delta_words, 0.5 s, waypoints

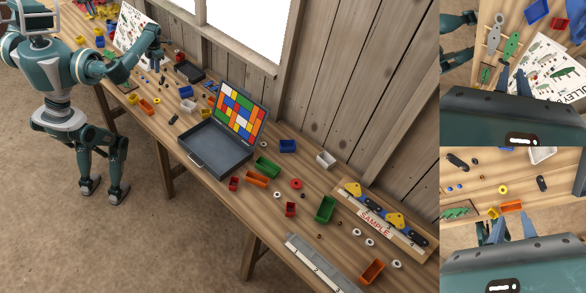R -326 1013 1361, -9 99 -7, 67 1 -74, 33. L -771 986 1879, 17 98 -12, 58 0 82, 17. Base. Camera 1274, 1 77 64, 100 -1 0

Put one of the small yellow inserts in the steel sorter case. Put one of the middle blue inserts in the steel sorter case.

R right 16 down 125 near 16 tipnear 2 cw 19 tipleft 4 close 16 L left 43 down 61 away 83 tipnear 1 ccw 38 tipright 6 B500500500
